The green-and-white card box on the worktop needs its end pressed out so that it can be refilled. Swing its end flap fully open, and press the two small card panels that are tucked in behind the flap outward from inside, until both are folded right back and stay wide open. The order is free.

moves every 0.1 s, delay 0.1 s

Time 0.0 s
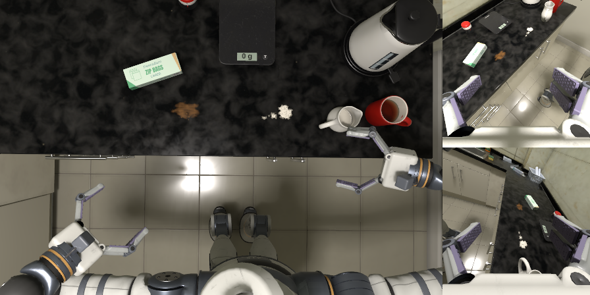C589 R572685244409537520505462592120e652680173 L449672217552569550567504425120e397691166

hold
R500504501 L500504501
R500514501499500500500e500510502 L500513502499500500500e500511502
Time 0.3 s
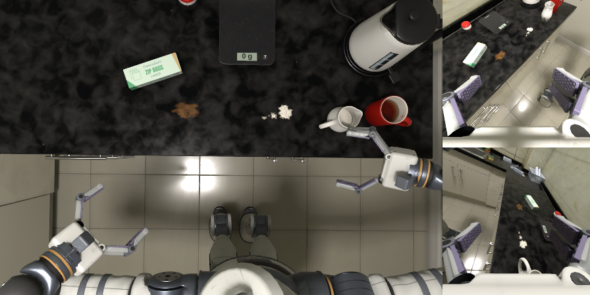C589 R572685244409537520505462592120e652680173 L449672217552569550567504425120e397692166

R500524502498500500500e501519502 L500522503498500500500e500520504
R500527501e501525502 L500526502e500525505
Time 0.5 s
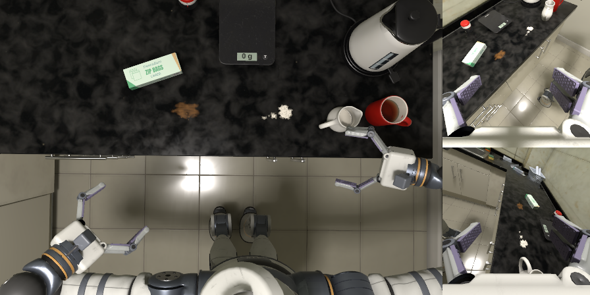C589 R572690245409538519505464593120e652684174 L449677218552570549567502425120e397695166

R500520500e501522501 L500520500e499522504
R500518499e501522500 L500518498e500521503
